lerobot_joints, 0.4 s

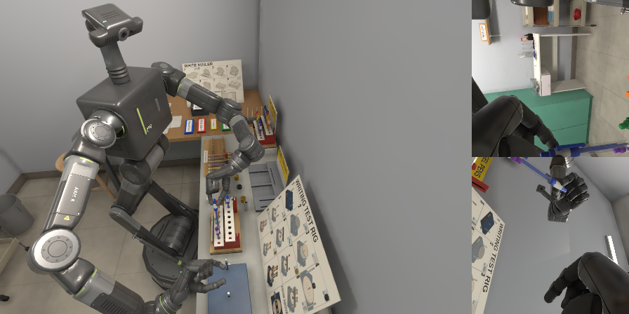R joints 39 72 -84 69 -136 -83 139, 459 -430 234, 97 21 16, -26 87 42, 9, tips 15 30 124, 16 64 125, 6 44 74, -10 41 66, -21 39 60. L joints 66 -1 -70 67 116 -77 -136, 370 -210 251, 3 -76 -64, 100 5 -1, 0, tips 16 -36 124, 16 -57 125, 6 -45 62, -10 -43 56, -22 -41 51. Torso joints 384. Base. Camera 599 -689 928, -21 71 -67, 97 25 -4
{"right_j1.pos": 38.6, "right_j2.pos": 71.8, "right_j3.pos": -84.3, "right_j4.pos": 68.6, "right_j5.pos": -136.4, "right_j6.pos": -83.4, "right_j7.pos": 138.6, "right_grip.pos": 10, "right_thumb_x.pos": 15.2, "right_thumb_y.pos": 29.7, "right_thumb_z.pos": 124.4, "right_index_x.pos": 15.6, "right_index_y.pos": 64.4, "right_index_z.pos": 125.3, "right_middle_x.pos": 6.3, "right_middle_y.pos": 43.8, "right_middle_z.pos": 73.8, "right_ring_x.pos": -9.8, "right_ring_y.pos": 40.5, "right_ring_z.pos": 65.7, "right_little_x.pos": -21.0, "right_little_y.pos": 38.7, "right_little_z.pos": 59.8, "left_j1.pos": 65.8, "left_j2.pos": -1.4, "left_j3.pos": -70.0, "left_j4.pos": 67.1, "left_j5.pos": 115.7, "left_j6.pos": -76.9, "left_j7.pos": -135.5, "left_grip.pos": 0, "left_thumb_x.pos": 16.3, "left_thumb_y.pos": -35.7, "left_thumb_z.pos": 123.9, "left_index_x.pos": 16.3, "left_index_y.pos": -56.7, "left_index_z.pos": 125.2, "left_middle_x.pos": 6.4, "left_middle_y.pos": -45.0, "left_middle_z.pos": 62.4, "left_ring_x.pos": -10.4, "left_ring_y.pos": -42.5, "left_ring_z.pos": 56.1, "left_little_x.pos": -21.6, "left_little_y.pos": -41.3, "left_little_z.pos": 51.0, "t1.pos": 384.3, "forward.pos": 0.0, "left.pos": 0.0, "turn_left.pos": 0.0}

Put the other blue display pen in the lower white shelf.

{"right_j1.pos": 38.6, "right_j2.pos": 71.7, "right_j3.pos": -84.3, "right_j4.pos": 68.4, "right_j5.pos": -136.4, "right_j6.pos": -83.5, "right_j7.pos": 138.7, "right_grip.pos": 10, "right_thumb_x.pos": 14.9, "right_thumb_y.pos": 29.7, "right_thumb_z.pos": 124.5, "right_index_x.pos": 15.1, "right_index_y.pos": 64.6, "right_index_z.pos": 125.2, "right_middle_x.pos": 6.1, "right_middle_y.pos": 43.9, "right_middle_z.pos": 73.5, "right_ring_x.pos": -9.8, "right_ring_y.pos": 40.6, "right_ring_z.pos": 65.5, "right_little_x.pos": -20.7, "right_little_y.pos": 38.6, "right_little_z.pos": 59.9, "left_j1.pos": 63.5, "left_j2.pos": -1.7, "left_j3.pos": -73.1, "left_j4.pos": 64.1, "left_j5.pos": 116.2, "left_j6.pos": -74.9, "left_j7.pos": -140.3, "left_grip.pos": 0, "left_thumb_x.pos": 16.5, "left_thumb_y.pos": -45.8, "left_thumb_z.pos": 120.3, "left_index_x.pos": 17.9, "left_index_y.pos": -46.3, "left_index_z.pos": 121.5, "left_middle_x.pos": 6.4, "left_middle_y.pos": -45.0, "left_middle_z.pos": 62.3, "left_ring_x.pos": -10.6, "left_ring_y.pos": -42.8, "left_ring_z.pos": 55.7, "left_little_x.pos": -21.1, "left_little_y.pos": -41.3, "left_little_z.pos": 51.0, "t1.pos": 384.7, "forward.pos": -0.1, "left.pos": 0.0, "turn_left.pos": 0.0}
